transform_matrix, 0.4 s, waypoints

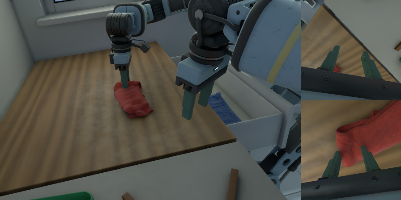R 552 -119 838, 5 -1 -100, 22 98 0, 45. L 427 273 936, 12 -17 -98, 82 58 0, 50. Base. Camera 580 693 1225, -11 -85 -51, -98 19 -10
right matrix: -0.975 0.217 0.054 0.552 0.216 0.976 -0.010 -0.119 -0.054 0.002 -0.999 0.838; gripper: 0.045
left matrix: -0.565 0.817 0.121 0.427 0.799 0.577 -0.166 0.273 -0.205 0.003 -0.979 0.936; gripper: 0.050
base: 0.000 0.000 0.000

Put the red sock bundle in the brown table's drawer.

right matrix: -0.992 0.119 0.032 0.541 0.119 0.993 -0.007 -0.092 -0.032 -0.004 -0.999 0.893; gripper: 0.066
left matrix: -0.565 0.817 0.121 0.427 0.799 0.577 -0.166 0.273 -0.205 0.003 -0.979 0.937
